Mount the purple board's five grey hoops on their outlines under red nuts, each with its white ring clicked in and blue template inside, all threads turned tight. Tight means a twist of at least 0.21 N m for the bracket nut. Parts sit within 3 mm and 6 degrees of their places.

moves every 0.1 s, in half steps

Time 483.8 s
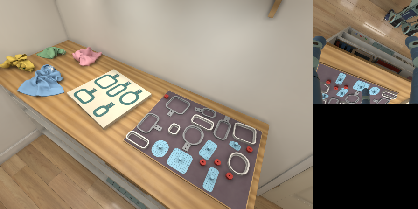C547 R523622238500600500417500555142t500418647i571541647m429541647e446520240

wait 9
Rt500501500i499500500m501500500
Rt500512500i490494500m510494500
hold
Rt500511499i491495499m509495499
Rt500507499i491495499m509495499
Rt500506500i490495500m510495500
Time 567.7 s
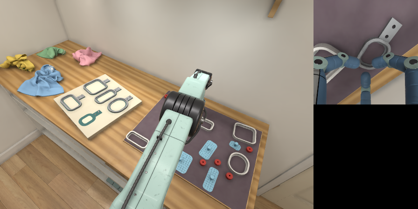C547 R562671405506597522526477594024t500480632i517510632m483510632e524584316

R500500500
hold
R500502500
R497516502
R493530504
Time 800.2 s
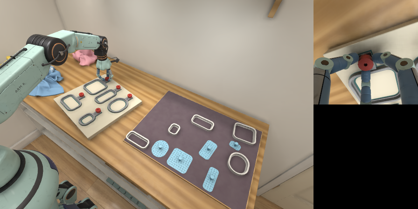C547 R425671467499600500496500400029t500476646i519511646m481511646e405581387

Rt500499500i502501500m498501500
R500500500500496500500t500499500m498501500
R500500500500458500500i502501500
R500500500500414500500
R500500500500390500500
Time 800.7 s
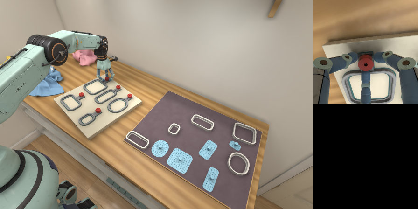C547 R425671467499600500529500404034t500475646i522513646m479513646e405582387

R500500500502386499500
R500500500503386501500
R500500500501384502500
R501500502500384500500
R501500502502384499500
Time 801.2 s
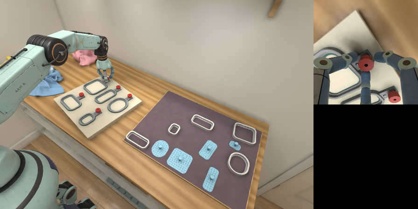C547 R426671467499600500598501482034t500475646i522513646m478513646e405582387

R500500500502386499500
R500500500500386500500
R500500500500384500500
R500502500500384500500
R500500500500386500500
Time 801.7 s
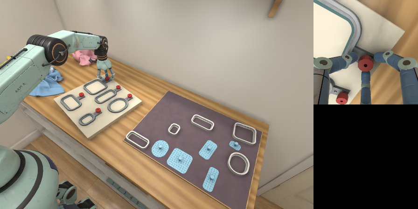C547 R426671467499600501561500579034t500475646i522513646m478513646e405582387

R499500498500384500500
R500500500502386499500
R500500500502386499500
R500500500500386500500
R500500500500384500500
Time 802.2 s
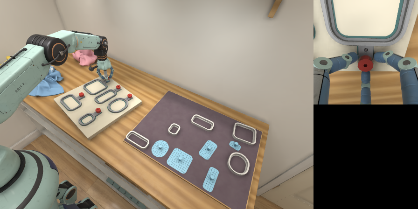C547 R425671467499600501458499591034t500475646i522513646m478513646e404582387

R500500500500384500500
R500500500500384500500
R500500500502386499500
R500500500502384499500
R500500500500384500500
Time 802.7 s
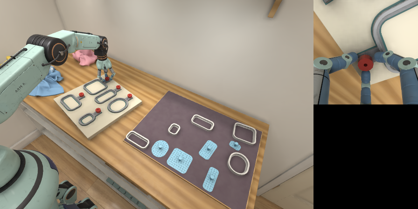C547 R426671467499600501400499503034t500475646i522513646m478513646e404582387

R500500500500386500500t500503500i498499500m502498500
R500500500502384499500t500504500i497498500m504498500
R500500500502388499500t500504500
R500500500500424500500t500504500i497498500m504498500
R500500500500474500500t500504500i497498500m504498500
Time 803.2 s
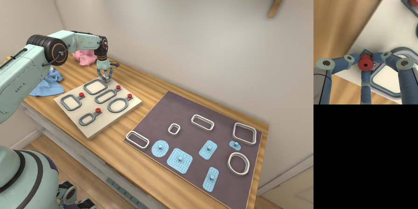C547 R425671467499600500442500419026t500479646i519511646m482511646e404582387

R500500500500534500500t500504500i496498500m504498500
R500500500500584500500t500501500i499499500m501499500
R500500500498606501500t500508496i491495495m509493495
R500500500498612501500t500514493i483491491m516488490
R500502500500614500500t500518491i480489488m520486487
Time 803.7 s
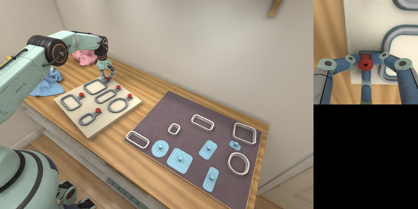C547 R425671467499600500403499478021t500481646i517510646m485510646e405582387

R499500498500612500500
R499500498498614501500m518487488
R500500500498612501500i483490490
R499500498498612501500m518487488
R499500498498614501500
